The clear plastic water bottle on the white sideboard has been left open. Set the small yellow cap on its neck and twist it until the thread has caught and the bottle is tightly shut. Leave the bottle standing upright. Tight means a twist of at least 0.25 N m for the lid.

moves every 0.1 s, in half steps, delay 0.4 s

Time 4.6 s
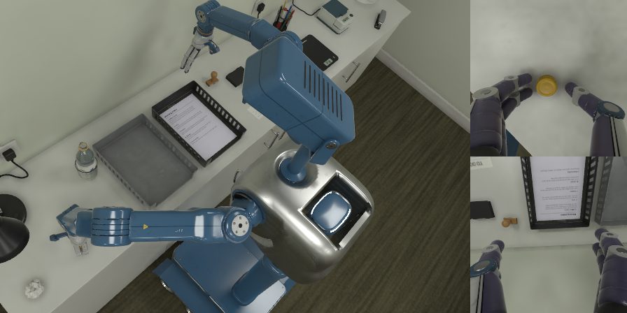C559 R533799523500600500430500429126t500425646i512574647m488574647e593717464 L443873358501600500468500595047t500532645i512468646m488468647e481747327

R481524463486510505500t500512500 L509496487
R468536446479516508500t500511500i500489500m500489500 Lt500495500
R461542435473520508500t500508499i500490499m500490499 Lt500495500i500505500m500505500
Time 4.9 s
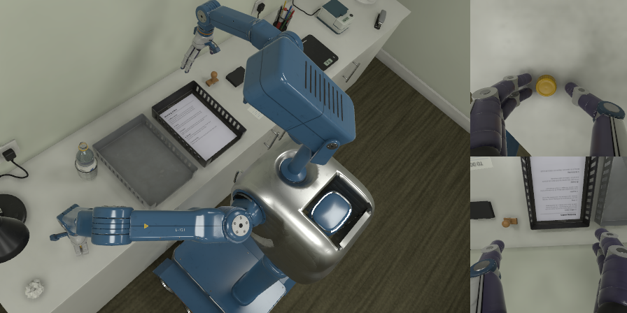C559 R533799523500600500430500429126t500425646i512574647m488574647e592717465 L443873358501600500468500595047t500532646i512468646m488468647e481747327

R458544429469520508500t500507500i500489500m500489500 Lt500495500i500505500m500505500
R458542427468520506500t500506500i500490500m500490500 Lt500495500m500505500
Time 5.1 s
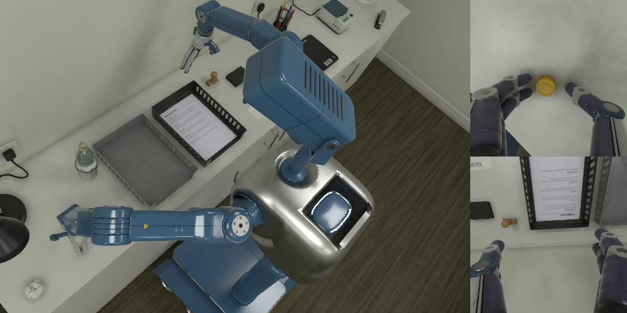C559 R533800522499600498429498430126t500427646i512572647m488572647e592717464 L443873358501600500468500595047t500532646i512468646m488468647e481747327

R460538429468522506500t500506500i500496500m500496500 Lt500495500i500505500m500505500
R460536429468522506500t500505500i500501500m500501500 Lt500495500i500505500m500505500
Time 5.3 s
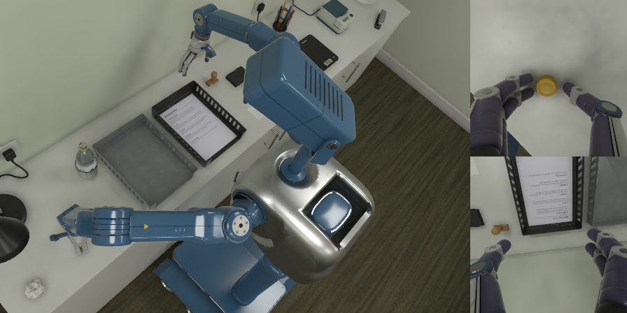C559 R529803517497600491425492434108t500436646i512562647m488562647e590719465 L443873358501600500468500595041t500529646i512471647m488472647e481747327

R462534429466522507500t500503501i500495500m500495500 Lt500495500m500505500
R464530429466522505500t500501500i500498500m500498500 Lt500494500i500505500m500505500
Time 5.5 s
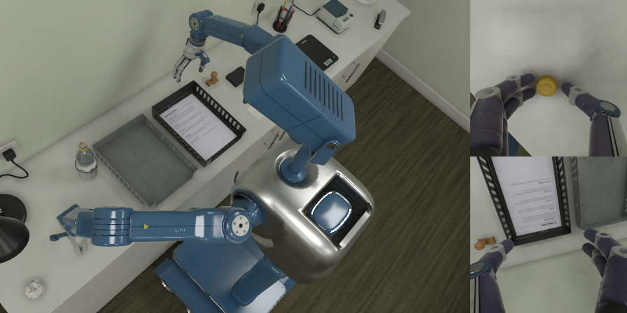C559 R524808509493598481421483441098t500441646i512556647m488556647e587722465 L443873358501600500468500595036t500527646i512473646m488474647e481747327

R464526429466522505500t500501500i500500499m500500499 Lt500499500i500505500m500501500
R465524431468520502500t500511499i500493500m500493500 L511492487i500505500
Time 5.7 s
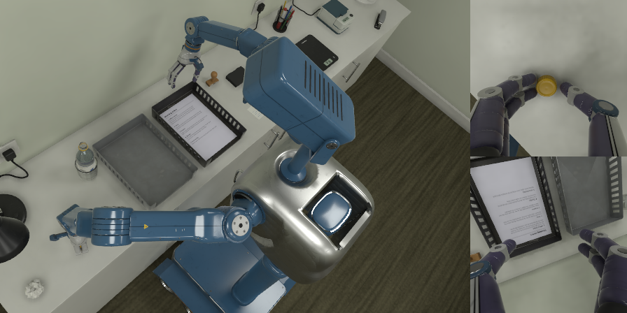C559 R519812502489595471417475450090t500444646i512551647m488551647e585726465 L443873358500600500468500595032t500525646i512475646m488476647e481747327

R467522432468520502500t500502499i500501500m500501500 L511476487t500493498i500503499m500505499
R467520432466520503500t500506500i500495500m500495500 L509454489t500483494i500509497m500512496
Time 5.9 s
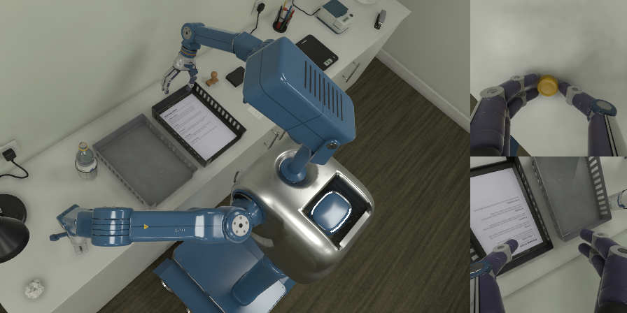C559 R514816495485591461414468460088t500446646i512552647m488552647e582729465 L443873358500600501468500595028t500523646i512478646m488479647e481747327

R469516436466520503500t500496500i500503500m500503500 L510432495500498500500t500475489i500515494m500518493
R471514438466520501500 L512416503502496502500t500476489i500517493m500518493
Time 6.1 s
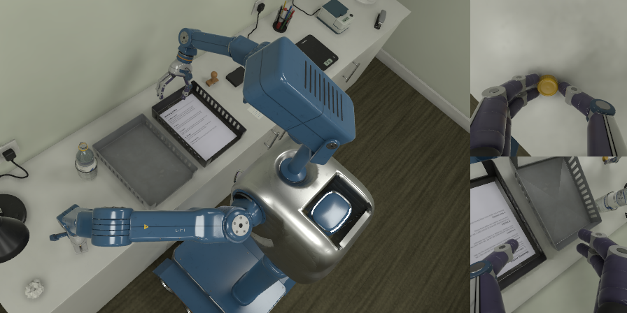C559 R510819488480585452412463471086t500447646i512550647m488550647e580732465 L443873358500600501468499595026t500522646i512479647m488479647e482747327

R473512440466520501500 L509404517504492504500t500475488i500519492m500520492
R471512442466520501500 L508400531506490504500t500476489
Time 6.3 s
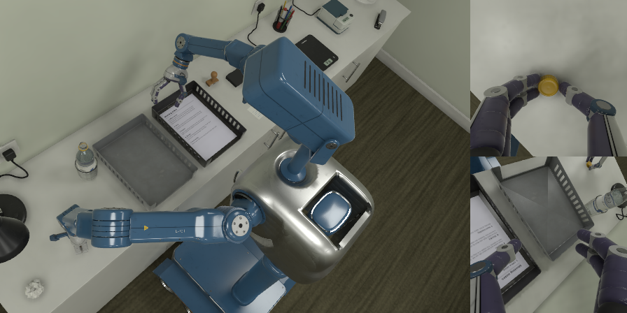C559 R505821482476580445410460482077t500453646i512547647m488547647e578736465 L443872358501600500468500595026t500523646i512481647m488479647e482746325

R472510446466520499500 L507404544508490503500
R474508450466520499500 L506410554508488503500
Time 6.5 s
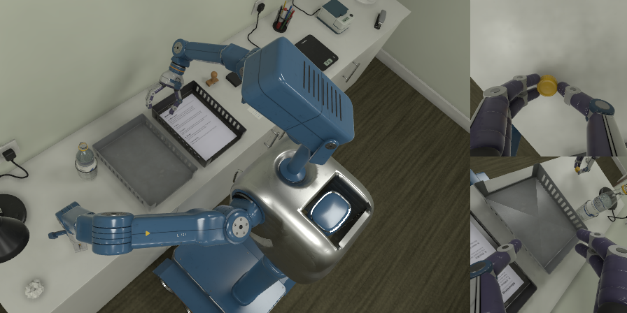C559 R500823476471572438409458494078t500452646i512547647m488547647e576739464 L443866359501600501468499595022t500520645i512480647m488480647e484744320

R476506450466520499500 L507410560508488503500
R478504454466520499500 L508412558508488503500
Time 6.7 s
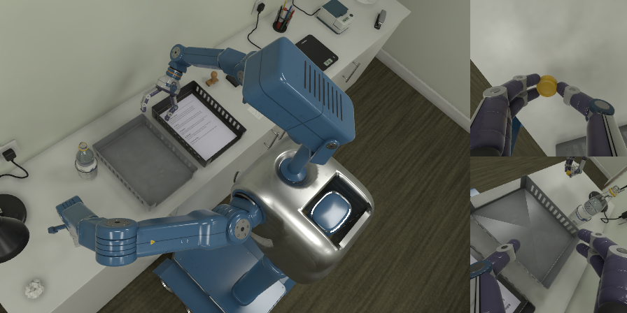C559 R496824470466565432409458505083t500449646i512549647m488549647e574743464 L443857362499600503466497594022t500519645i512480646m488480646e486740315

R479504456466520499500 L506414558510488503500
R479504456466518499500 L505412560512488503500
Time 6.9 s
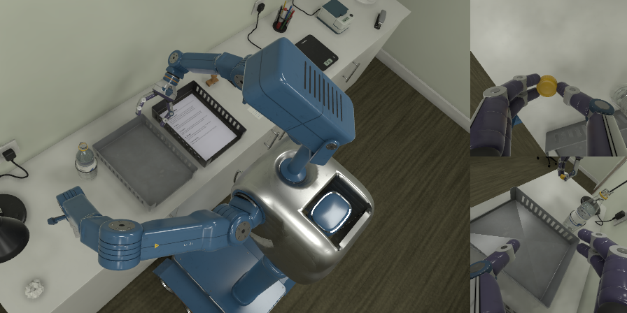C559 R492825465461556427410460517083t500449646i512550647m488550647e573747463 L442847367497600506462493592021t500519645i512481646m488480646e489736313

R477502460466518499500 L503416562512488505500
R477500464466518497500 L503422566510488505500
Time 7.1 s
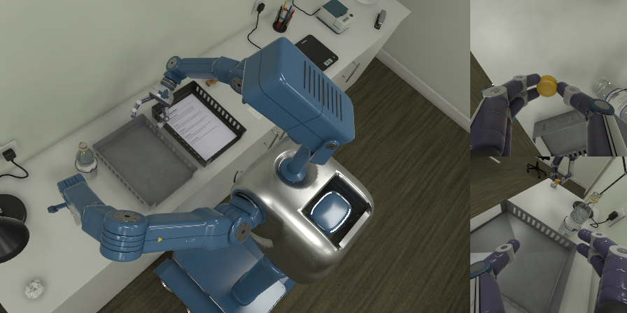C559 R489825462457550424411462525083t500449646i512550647m488550647e571750463 L442840374495600508459490591021t500519645i512481646m488480646e491729317

R481500467466518497500 L502440572510490503500
R484500469466518497500 L500460580510490503500
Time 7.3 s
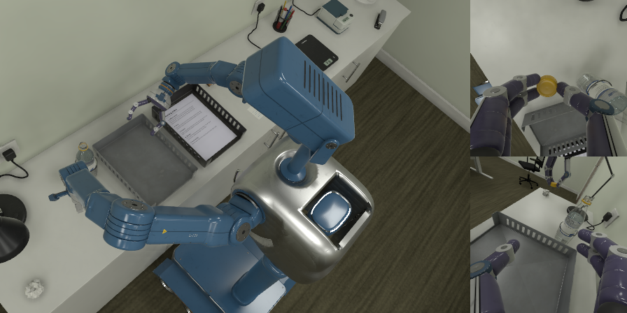C559 R485825457451538422414467539084t500449646i512550647m488550647e570753462 L442828383492599512455486588021t500519645i512481646m488480646e493723322

R484502471466518497500 L498482584510490505500
R484502475468516498500 L498500580508492505500
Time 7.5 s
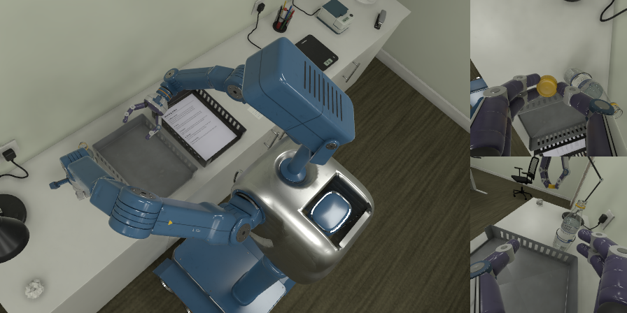C559 R482825454447531421416472545084t500449646i512550647m488550647e569757461 L442821389490598515452482586021t500519645i512481646m488480646e496716327

R488500477472514498500 L500510572506496504500
R495498482480510498500 L501514560
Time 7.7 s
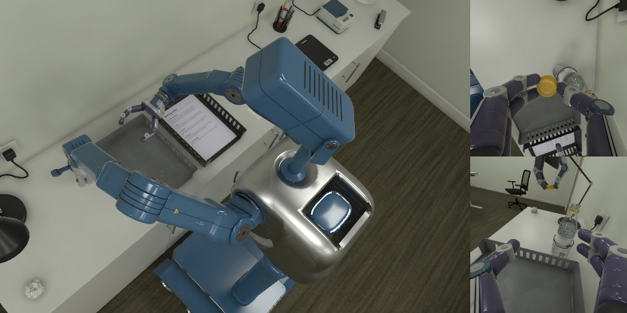C559 R478825450441520422419481556084t500449646i512550647m488550647e568760460 L441812399487597518448478583021t500519645i512481646m488480646e500711335

R501498486488506499500 L500512546
L500508530
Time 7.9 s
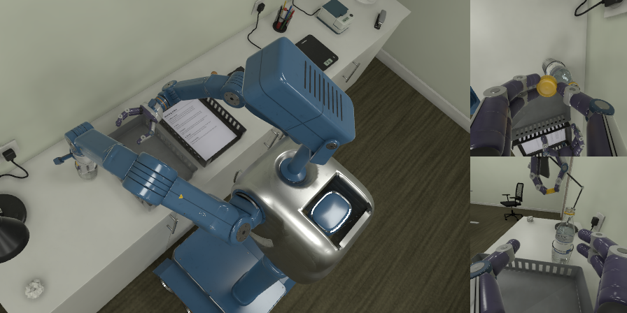C559 R475825448436511424423489563084t500449646i512550647m488550647e567763459 L441810409485597521446474580021t500519645i512481646m488480646e502709345

L501504514
hold
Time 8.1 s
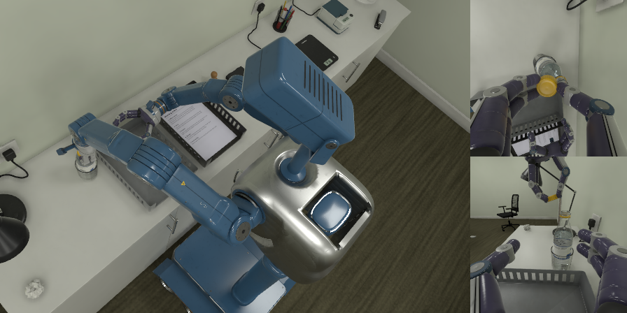C559 R472825447432504427427496568084t500449646i512550647m488550647e567767457 L440811417483596522445472579021t500519645i512481646m488480646e503709354

hold
hold
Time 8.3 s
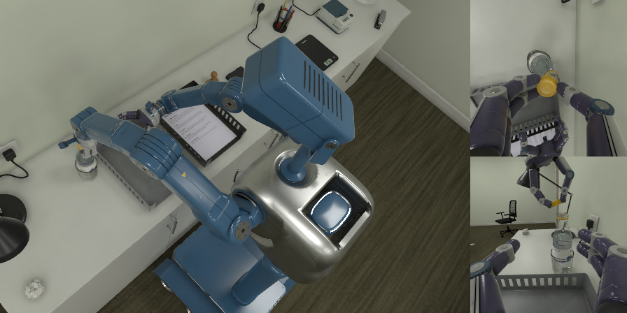C559 R471825446430500428428499570084t500449646i512550647m488550647e566768457 L440813423483596522445472578021t500519645i512481646m488480646e504711361

hold
L502498494
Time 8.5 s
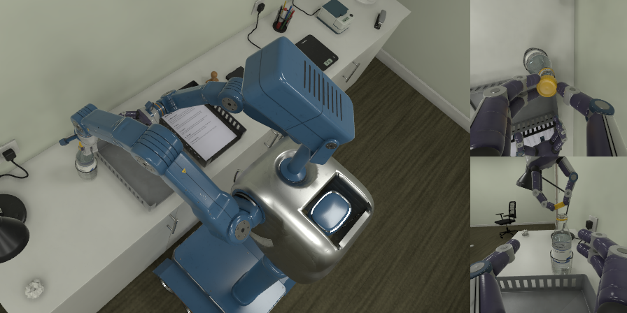C559 R471825446430500428428499570084t500449646i512550647m488550647e566768457 L440813426483596523445472579021t500519645i512481646m488480646e504712363

R513498489 L501498492
hold
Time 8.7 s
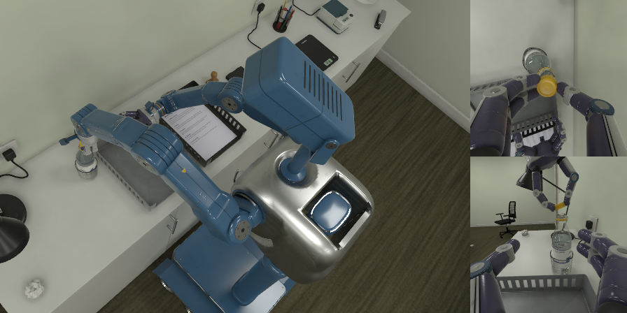C559 R471825446430500428428499570084t500449646i512550647m488550647e566768457 L440813426483596523445471578021t500519645i512481646m488480646e504712363

hold
hold
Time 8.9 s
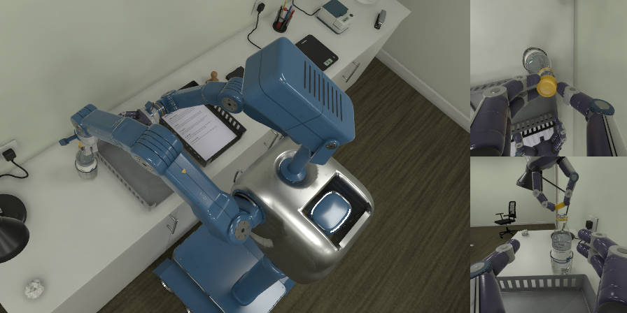C559 R471825446430500428428499570084t500449646i512550647m488550647e566768457 L440813426483596523445471578021t500519645i512481646m488480646e504712363

hold
L502508494
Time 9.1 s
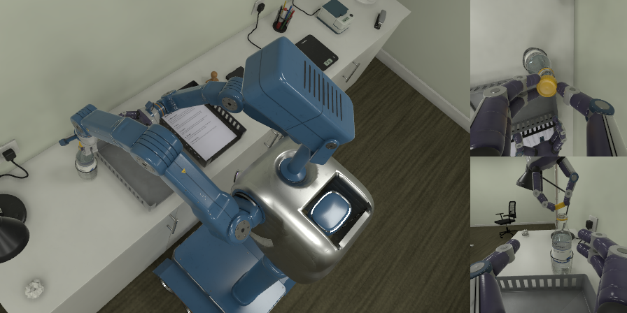C559 R471825446430500429429499570084t500449646i512550647m488550647e566768457 L440813426483596523445471578021t500519645i512481646m488480646e504712363

L500516494
L500518494t500477490i500520492m500521492
L500512496
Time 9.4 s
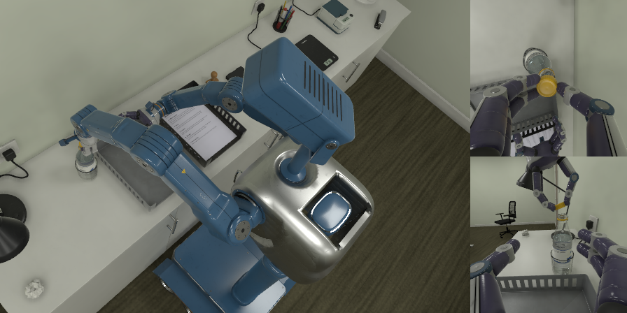C559 R471825446430500429429499570084t500449646i512550647m488550647e566767457 L440813425483596523445471578021t500519645i512481646m488480646e504712363

L500506500
R511498491 L498500502
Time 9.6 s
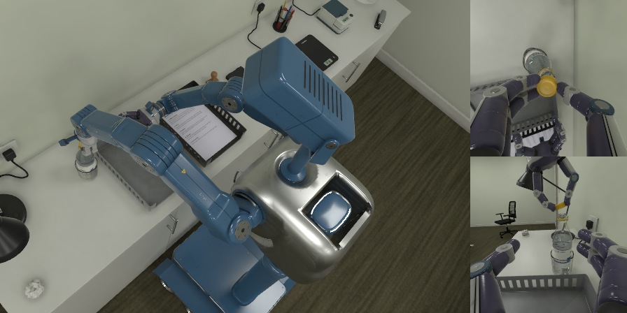C559 R471825446430500429429499570084t500449646i512550647m488550647e566767457 L440814425483596523445471578021t500519645i512481646m488480646e504712363

L496498502
L494500502498498498500
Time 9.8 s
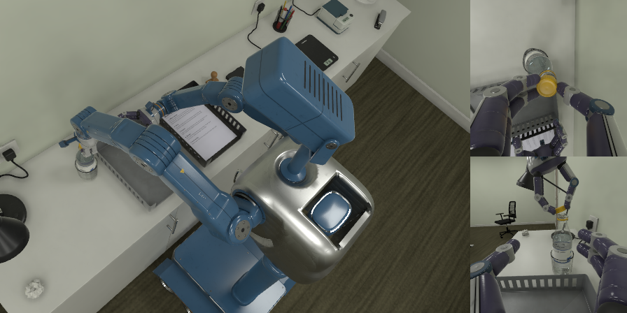C559 R471825446430500429429499570084t500449646i512550647m488550647e566767457 L439816425483596523445471578021t500519645i512481646m488480646e503713363

L494500502487498491500
L498500502475500482500
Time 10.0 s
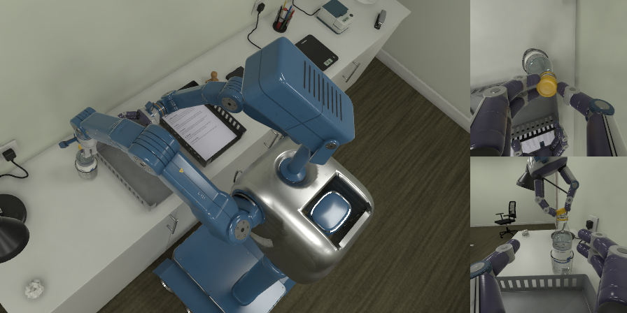C559 R471825446430500429429499570084t500449646i512550647m488550647e566767457 L439817426483596523445471578021t500519645i512481646m488481646e503714364

L500502502470500478500
L502504500470500480500
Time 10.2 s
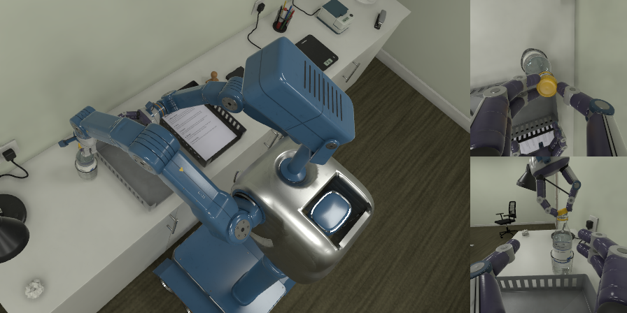C559 R471825446430500429429499570084t500449646i512550647m488550647e566767457 L439817427483596523445471578021t500519645i512481646m488481646e502714365

L506508494481500487500
L509510489
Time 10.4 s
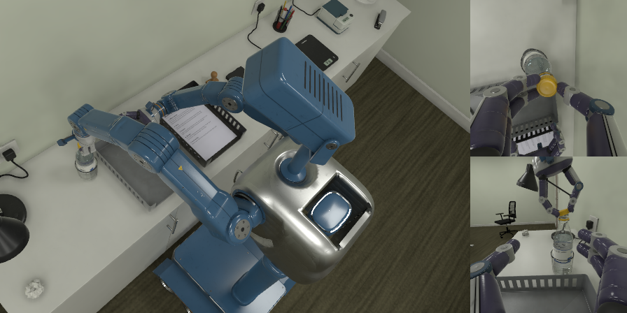C559 R471825446430500429429499570084t500449646i512550647m488550647e566767457 L438818427486597519444476579021t500519645i512481646m488481646e502716368

hold
hold
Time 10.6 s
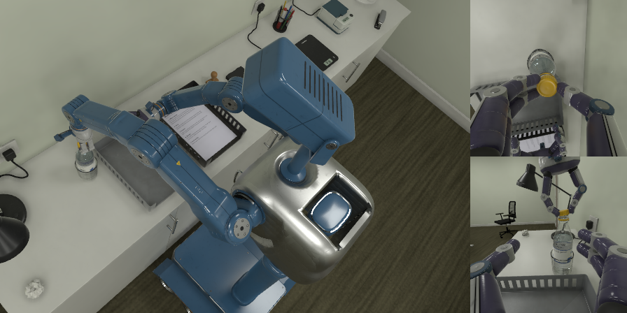C559 R471825446430500429429499570084t500449646i512550647m488550647e566767457 L438818428494599508442490581021t500519645i512481646m488481646e501722374

hold
hold
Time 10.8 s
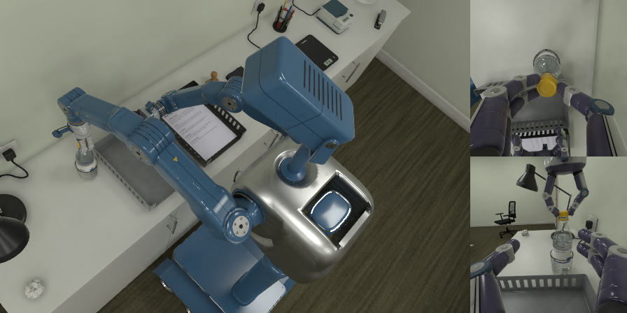C559 R471825446430500429429499570084t500449646i512550647m488550647e566767457 L438819428500600500442500582022t500519645i512481646m488481646e500726378

L500504494500514500500
L502506494500536500500
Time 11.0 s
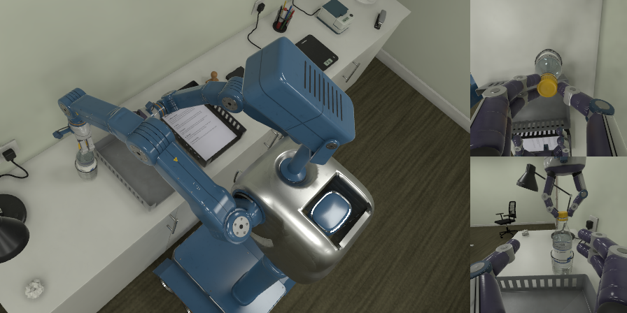C559 R471825446430500429429499570084t500449646i512550647m488550647e566767457 L438819427500600500442500582021t500520645i512481646m488481646e500726377

L502506494500568500500
L502506494500596500500
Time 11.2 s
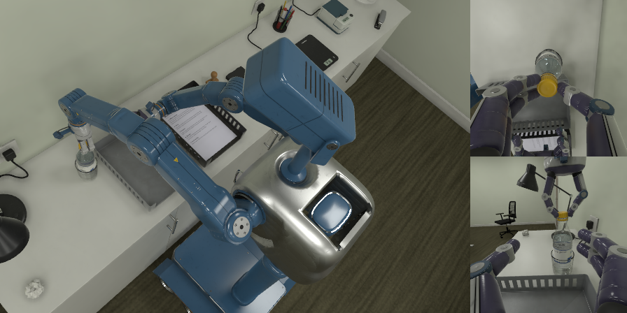C559 R471825446430500428429499570084t500449646i512550647m488550647e566767457 L438819427500600500442500582021t500520645i512481646m488481646e500726377

L502506494502610500500
L504506494502612500500
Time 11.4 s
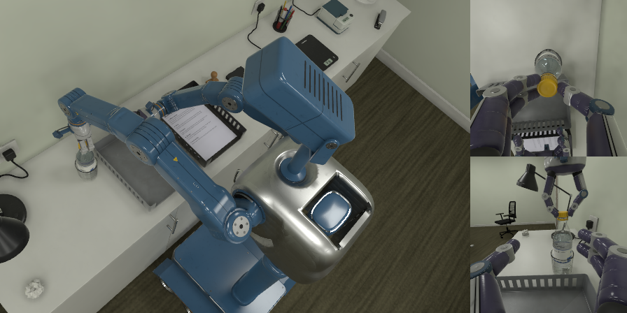C559 R471825446430500428428499570084t500449646i512550647m488550647e566767457 L438819428500600500446500584021t500520645i512481646m488481646e500727378

L503506492502612502500
L503506492500614502500
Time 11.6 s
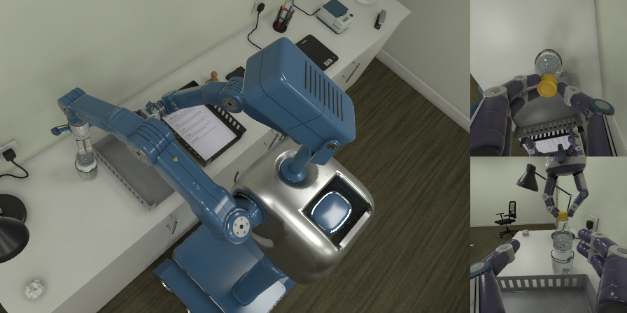C559 R471825446430500428428499570084t500449646i512550647m488550647e566767457 L438819427500600500458501591021t500520645i512481646m488481646e500727378

L501506492500614500500
L502506494500614498500
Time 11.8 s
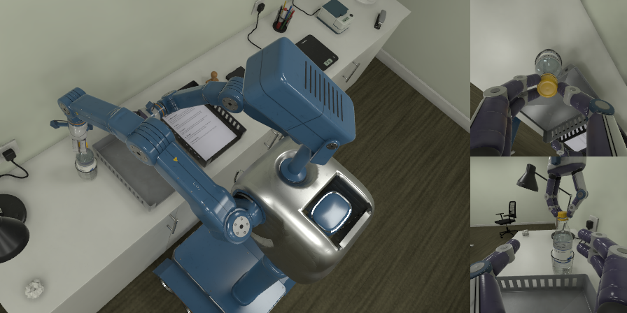C559 R471825446430500429429499570084t500449646i512550647m488550647e566767457 L438819428501600500506500600021t500520645i512481646m488481646e500727378

L501506492500610500500
L503506492500614500500
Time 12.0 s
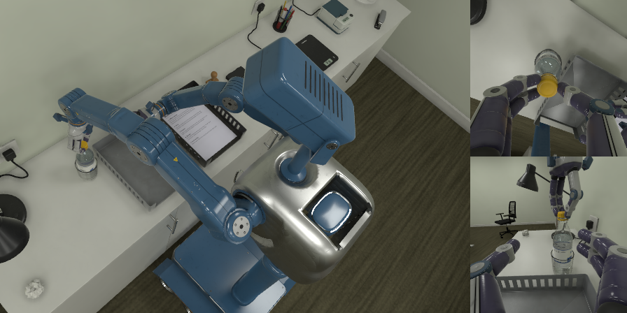C559 R471825446430500428428499570084t500449646i512550647m488550647e566767457 L438819428500600500545500589021t500520645i512481646m488481646e500727378

L503506492500612500500
L503506492500612498500
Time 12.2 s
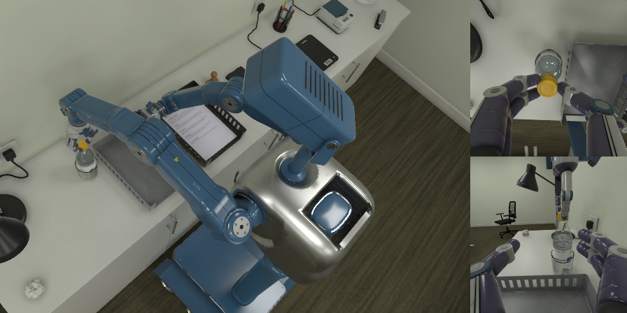C559 R471825446430500428428499570084t500449646i512550647m488550647e566767457 L438819427500600500578500563021t500520645i512481646m488481646e500727378

L501506492500612498500
L501506492500614500500
